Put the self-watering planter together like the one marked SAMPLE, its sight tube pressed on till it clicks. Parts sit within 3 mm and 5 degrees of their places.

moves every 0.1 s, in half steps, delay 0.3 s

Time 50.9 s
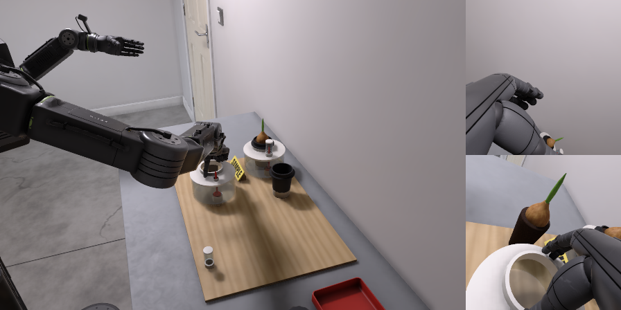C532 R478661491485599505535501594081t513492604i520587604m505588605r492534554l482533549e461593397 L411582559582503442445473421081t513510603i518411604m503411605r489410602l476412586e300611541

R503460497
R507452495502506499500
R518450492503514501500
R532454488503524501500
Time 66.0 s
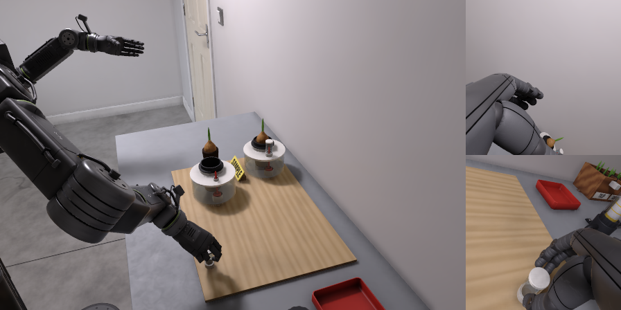C532 R478672411514596524586500449032t513517605i520562605m505562605r491534555l482533550e446583354 L411582559582503442445473421081t513510603i518411604m503411605r489410602l476412586e301611541

Rt500504499i500498500m500498499
Rt500510497i499496499m500494498r500500498l500500498
Rt501516495i499494498m500492497l501500498
Rt501516495i499493498m500492497r500500497
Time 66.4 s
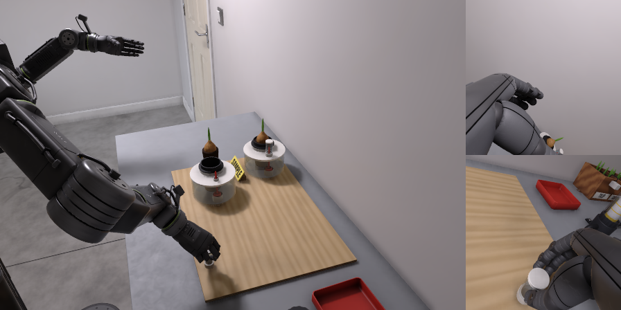C532 R478671411514596524586500449021t513522605i520555606m505555606r491534555l482533550e446583354 L411582559582503442445473421081t513510603i518411604m503411605r489410602l476412586e301611541

Rt502517495i499491497m500490496l501501498
R497496499r500500498
R497488499r500500498l500500498
R498476501t502518494m499490496r500500498l500500498
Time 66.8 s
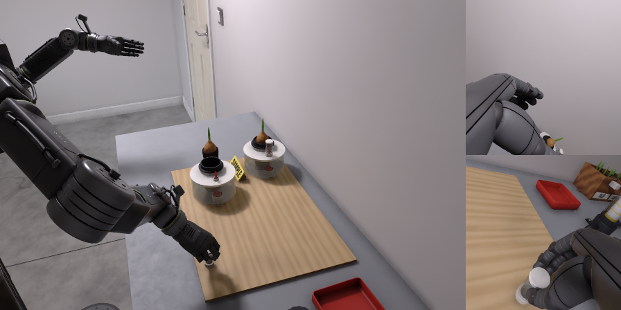C532 R478672411514596524586500449018t513524604i520555605m505554605r491534553l482533548e446583354 L411582559582503442445473421081t513510603i518411604m503411605r489410602l476412586e301611541

R501454513500498500500r500500498
R500436530500496500500t502519494r500500498l500500498
R502430560502488499500i498491497m500490496r500501498l500501498
R504434583500480500500t502520493i498490497m500489495r500501498
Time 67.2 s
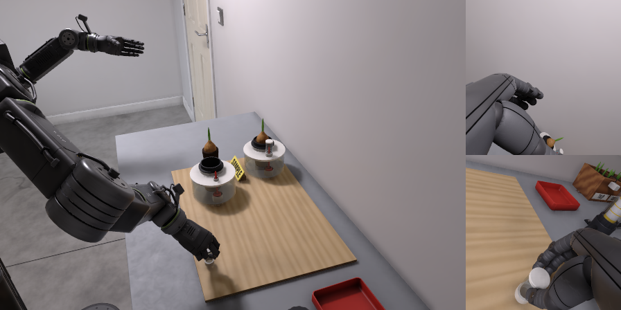C532 R478669411514596524586500449018t513523604i520554605m505553605r492534551l482533546e446581353 L411582559582503442445473421081t513510603i518411604m503411605r489410602l476412586e301611541

R505440602500472500500t502522493m500488495r500501498
R507444611500466500500l500501499e527520541
R506448613502462499500r500501499
R506450615502462499500
